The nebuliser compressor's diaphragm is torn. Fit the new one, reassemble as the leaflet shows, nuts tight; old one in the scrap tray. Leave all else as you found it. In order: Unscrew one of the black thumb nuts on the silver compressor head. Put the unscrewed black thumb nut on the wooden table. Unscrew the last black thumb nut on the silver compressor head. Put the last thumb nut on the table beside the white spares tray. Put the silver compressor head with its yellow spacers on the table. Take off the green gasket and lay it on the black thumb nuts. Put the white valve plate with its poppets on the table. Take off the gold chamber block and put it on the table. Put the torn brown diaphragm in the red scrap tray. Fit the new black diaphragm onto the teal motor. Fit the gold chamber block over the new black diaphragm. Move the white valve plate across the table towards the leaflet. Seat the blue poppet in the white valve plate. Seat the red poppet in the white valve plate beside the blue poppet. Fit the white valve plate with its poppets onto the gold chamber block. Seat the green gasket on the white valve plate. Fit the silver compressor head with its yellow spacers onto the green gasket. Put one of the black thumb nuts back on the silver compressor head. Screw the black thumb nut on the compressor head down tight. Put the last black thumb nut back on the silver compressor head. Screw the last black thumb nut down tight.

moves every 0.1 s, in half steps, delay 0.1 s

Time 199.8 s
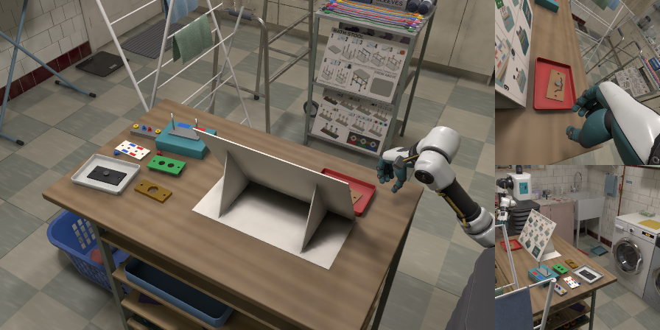C541 R593719485499600500454500589026t515526625i521567625m504567625r488568622l473570609e654725434

hold
B500503498
B500510494
B501519490
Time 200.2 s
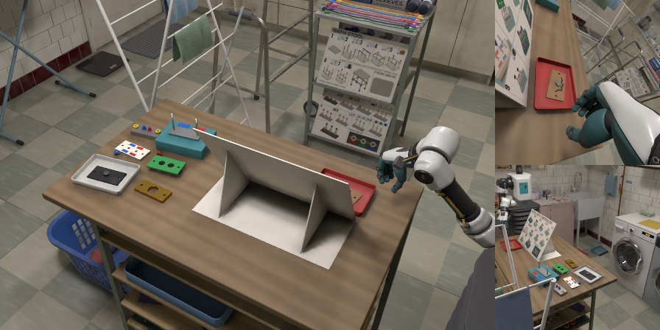C541 R593719485499600499454500589026t515526625i521567625m504567625r488568622l473570609e654725433

B502527486
B502534482
B502540479
B503546475
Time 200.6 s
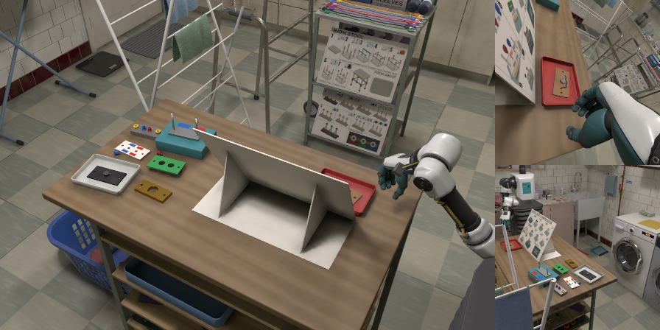C541 R592719477499600499458500591026t515526625i521567625m504567625r488568622l473570609e650725422

B504552472
B504557469
B504563467
B504565466
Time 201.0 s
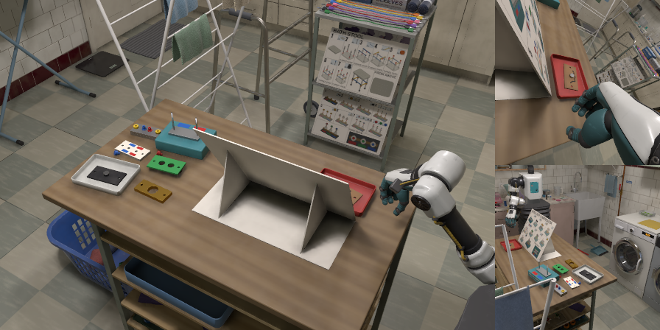C541 R589719463499600499465500594026t515526625i521567625m504567625r488568622l473570609e643725403

B505567464
B505568463
B505569463
B505570462
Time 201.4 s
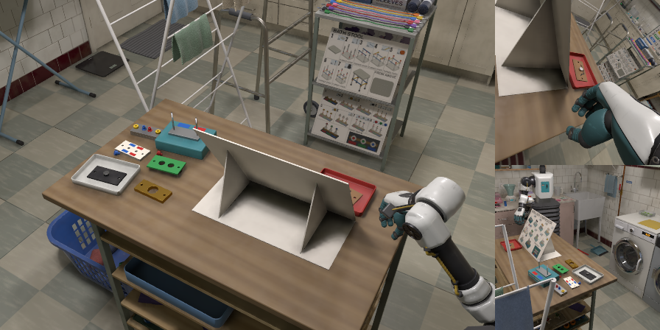C541 R583719443499600500476500597026t515526625i521567625m504567625r488568622l473570609e631725378

B505567464
B505565465
B505563466
B504559468
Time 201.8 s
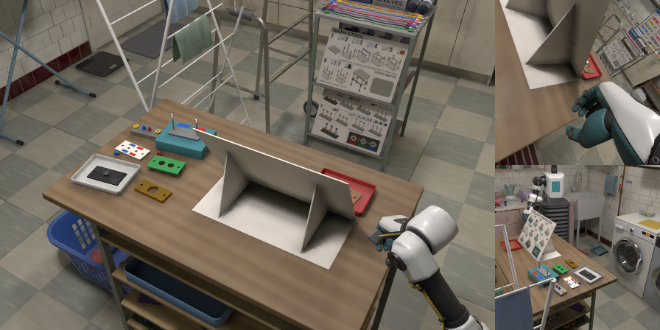C541 R576719424499600500487500599026t515526625i521567625m504567625r488568622l473570609e616725354

B504554471
B503549474
B502542478
B502535481
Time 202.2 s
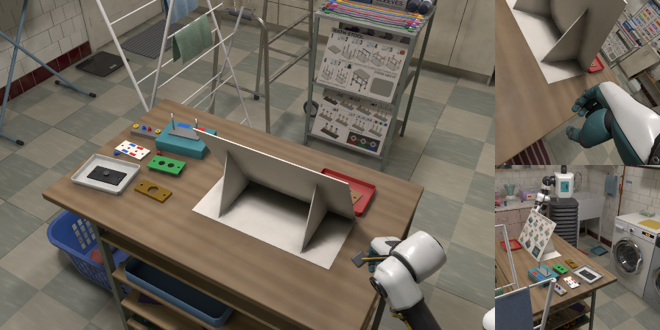C541 R568719409499600500496500600026t515526625i521567625m504567625r488568622l473570609e602724337

B502528485
B501521489
B500513493
B500505497
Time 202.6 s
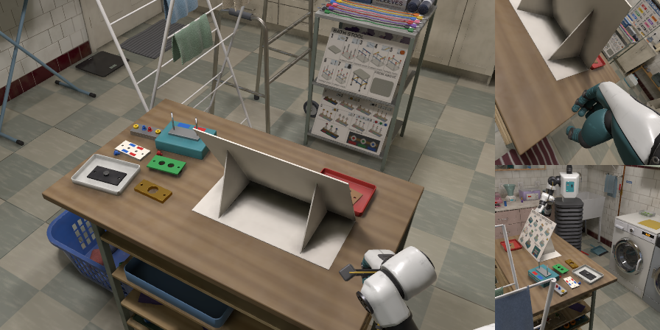C541 R563719402499600500501500600026t515526625i521567625m504567625r488568622l473570609e594724327

B502502499
B505503498
B508507496
B511510495
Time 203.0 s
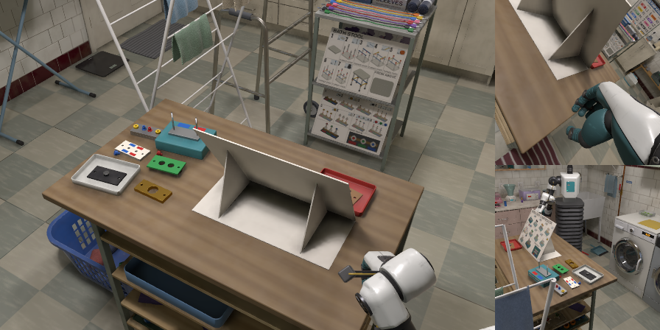C541 R563719401499600500502500600026t515526625i521567625m504567625r488568622l473570609e592724327

B514514494
B516517492
B519519490
B523521489
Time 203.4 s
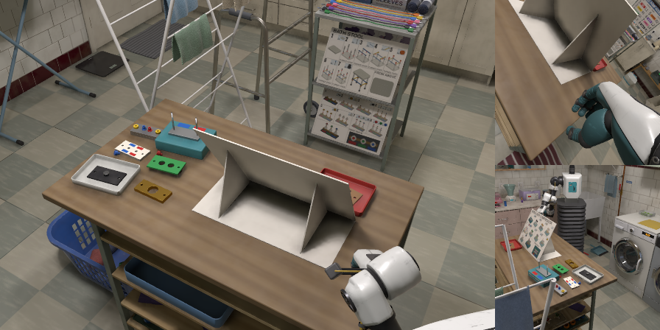C541 R556719403499600500503500600026t515526625i521567625m504567625r488568622l473570609e584725327

B526524487
B529527486
B531529485
B534532484
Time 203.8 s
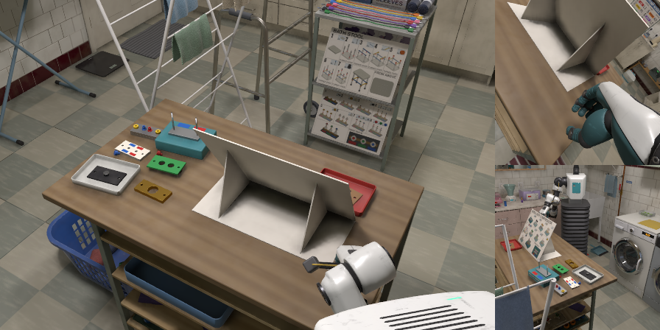C541 R547719406499600500507500600026t515526625i521567625m504567625r488568622l473570609e571725329

B536535483
B539536481
B541538480
B543541479
